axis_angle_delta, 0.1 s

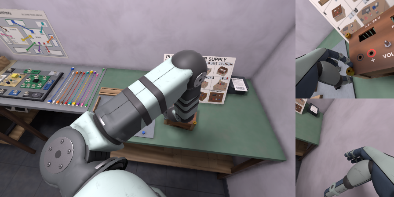R 332 -454 549, 0 0 -100, 100 0 0, 81, tips 13 -10 103, 18 89 104, 3 90 105, -11 90 102. L 472 254 93, -1 1 -100, -54 -84 -1, 6, tips 3 -26 105, 24 -50 106, 6 -37 59, -8 -35 52. Base. Head 43 52. Camera 109 50 763, 45 42 -79, 69 -73 0

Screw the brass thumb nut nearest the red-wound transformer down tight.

right position: 0.0 0.0 0.0
left position: 0.0 0.0 0.0; gripper: 1.3; thumb: 1.2 0.5 0.0; index: -1.1 -0.4 0.0; middle: 0.0 0.0 0.0; ring: 0.0 0.0 0.0
base: 0.0 0.0 0.0
